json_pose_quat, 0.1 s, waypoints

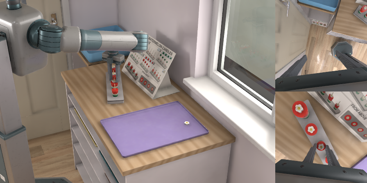R 577 -86 90, 0 0 -100, 21 -98 0, 39. L 385 546 435, 0 0 -100, 0 -100 0, 128. Base. Camera -868 -1659 1238, 63 60 -50, 69 -73 -1
{"right": {"position": [0.577, -0.086, 0.090], "rotation": [0.001, -0.994, -0.107, -0.001], "gripper": 0.039}, "left": {"position": [0.385, 0.546, 0.435], "rotation": [0.001, 1.000, 0.000, -0.001], "gripper": 0.128}, "base": [0.000, 0.000, 0.000]}

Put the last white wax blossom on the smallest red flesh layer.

{"right": {"position": [0.577, -0.109, 0.124], "rotation": [0.002, -0.994, -0.111, -0.001]}, "left": {"position": [0.384, 0.546, 0.435], "rotation": [0.000, 1.000, 0.000, -0.001]}, "base": [0.000, 0.001, 0.001]}
